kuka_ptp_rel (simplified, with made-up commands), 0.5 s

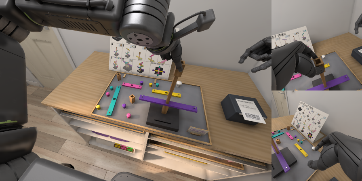R joints 131 67 -112 97 130 -63 11, 494 -241 299, -21 45 -87, 91 43 0, 20, tips 13 16 105, 13 62 105, 5 36 62, -9 34 56, -18 33 50. L joints 125 32 -93 123 79 -67 112, 432 -36 302, 6 -49 -87, -100 -5 -4, 8, tips 13 -26 104, 13 -55 105, 5 -38 53, -9 -36 47, -18 -35 43. Torso joints 625. Base. Camera 130 19 494, 65 17 -74, 26 -97 0

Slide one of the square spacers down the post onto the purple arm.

L: PTP_REL {A1 -8.59, A2 -0.68, A3 -7.53, A4 6.54, A5 -17.36, A6 1.96, A7 10.32}
L: GRIP(0.0)
